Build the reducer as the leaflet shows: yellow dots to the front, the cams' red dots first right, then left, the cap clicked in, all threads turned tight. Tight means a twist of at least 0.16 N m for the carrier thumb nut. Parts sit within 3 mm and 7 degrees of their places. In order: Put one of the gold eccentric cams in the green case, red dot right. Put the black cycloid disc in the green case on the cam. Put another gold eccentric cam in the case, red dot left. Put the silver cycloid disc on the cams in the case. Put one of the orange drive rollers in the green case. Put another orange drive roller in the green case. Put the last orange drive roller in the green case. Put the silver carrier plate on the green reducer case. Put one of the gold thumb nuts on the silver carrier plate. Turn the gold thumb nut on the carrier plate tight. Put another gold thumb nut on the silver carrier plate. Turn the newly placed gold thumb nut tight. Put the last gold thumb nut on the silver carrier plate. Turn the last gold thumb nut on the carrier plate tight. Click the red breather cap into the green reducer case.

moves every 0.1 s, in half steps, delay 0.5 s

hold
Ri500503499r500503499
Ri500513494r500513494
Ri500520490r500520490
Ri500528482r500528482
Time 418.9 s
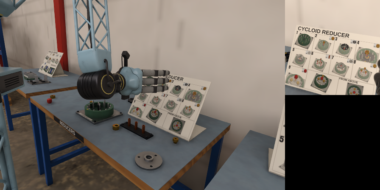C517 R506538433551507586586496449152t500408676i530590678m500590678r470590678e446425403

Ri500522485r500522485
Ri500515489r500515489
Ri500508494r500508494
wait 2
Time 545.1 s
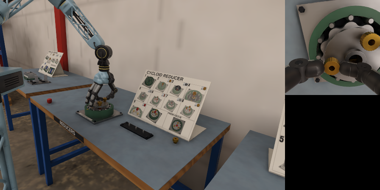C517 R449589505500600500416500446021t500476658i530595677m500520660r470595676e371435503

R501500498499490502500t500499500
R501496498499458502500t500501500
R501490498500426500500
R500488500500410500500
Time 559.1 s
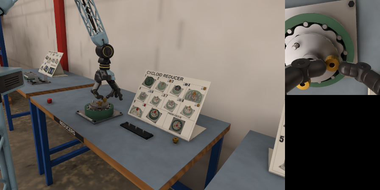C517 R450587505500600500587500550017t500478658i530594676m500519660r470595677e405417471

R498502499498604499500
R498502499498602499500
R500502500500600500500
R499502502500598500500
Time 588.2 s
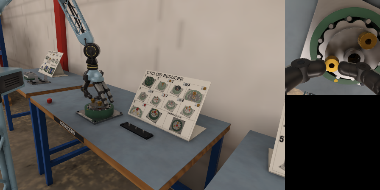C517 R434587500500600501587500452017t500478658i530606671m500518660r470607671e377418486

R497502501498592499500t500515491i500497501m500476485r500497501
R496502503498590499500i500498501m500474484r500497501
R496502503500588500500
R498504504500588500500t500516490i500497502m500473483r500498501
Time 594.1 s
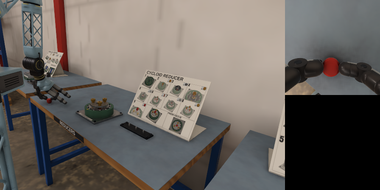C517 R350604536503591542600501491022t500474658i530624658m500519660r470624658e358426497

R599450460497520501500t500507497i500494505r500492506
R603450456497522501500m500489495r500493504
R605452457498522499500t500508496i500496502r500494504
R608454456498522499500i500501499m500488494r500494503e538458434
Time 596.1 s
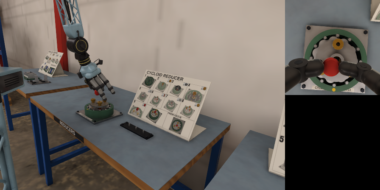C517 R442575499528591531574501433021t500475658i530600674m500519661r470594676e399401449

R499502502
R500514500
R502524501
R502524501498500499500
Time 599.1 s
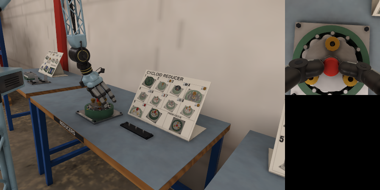C517 R444585498529591531573500432021t500475659i530594676m500519661r470594676e409410456

Rt500498500r500499500
Rm500502500
Rt500496500m500504500
Rt500494500i500510495m500508500r500511495
R500496500t500492500i500517491m500510500r500517491
R500474500t500491500i500519489m500511499r500521487
R498450499t500490505i500516489m500511503r500519486
R498426499t500489511i500513490m500511509r500515489
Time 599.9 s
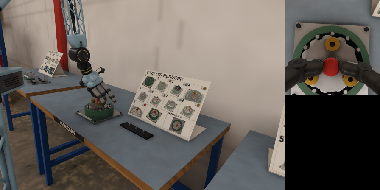C517 R444585498529591531573500432024t500473659i530594677m500521661r470594677e409410456

R500416500t500489514i500511491m500510513
R502412501499500502500t500492513i500508493m500509513r500505496
R499416502t500496507i500505496m500505508r500502498
R499430502497500501500t500498503
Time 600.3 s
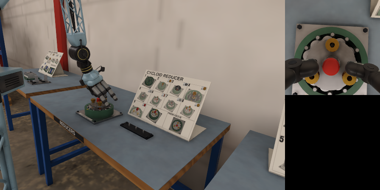C517 R444581498529591531573500432042t500466658i530610668m500531661r470611667e407408455

R501450503497500501500
R502474501t500501499
R501492498
Rt500501499
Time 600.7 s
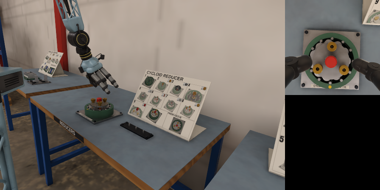C517 R444564498529591531573500432068t500453673i530623658m500545675r470623658e394397443

R499500502
hold
hold
hold
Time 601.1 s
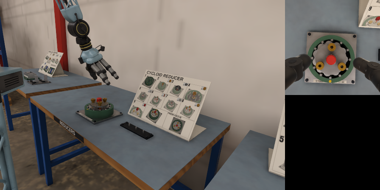C517 R444555498528591530573500432071t500452675i530625657m500546677r470624657e385392436

hold
hold
hold
hold
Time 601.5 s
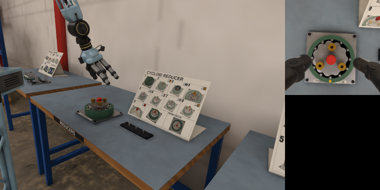C517 R444555498528591530573500432070t500453674i530625657m500546677r470624657e384392436

hold
hold
hold
hold
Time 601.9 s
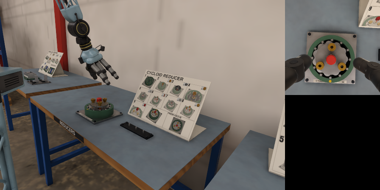C517 R444555498528591530573500432070t500453674i530625657m500546677r470624657e384392436

hold
hold
hold
hold
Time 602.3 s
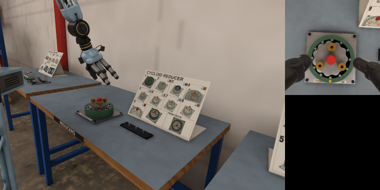C517 R444555498528591530573500432070t500453674i530625657m500546677r470624657e384392436

done
